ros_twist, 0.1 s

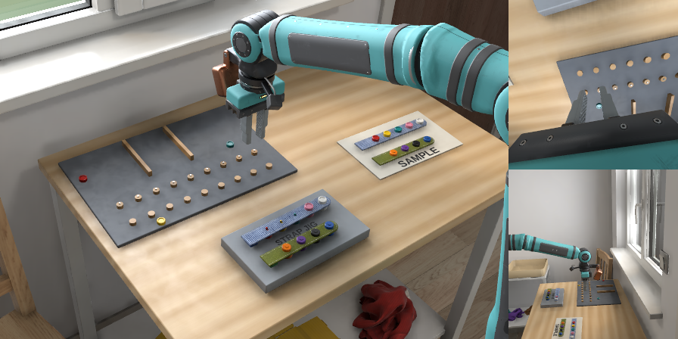R 713 -107 92, 0 0 -100, 30 95 0, 25. Base. Camera 91 809 923, 43 -64 -64, -81 -59 4

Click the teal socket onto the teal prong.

twist: {linear: {x: 0.167, y: -0.058, z: -0.067}, angular: {x: 0.00, y: 0.00, z: 0.00}}
gripper: {position: 0.025}
cmd_vel: {linear: {x: 0.000, y: 0.000}, angular: {z: 0.00}}
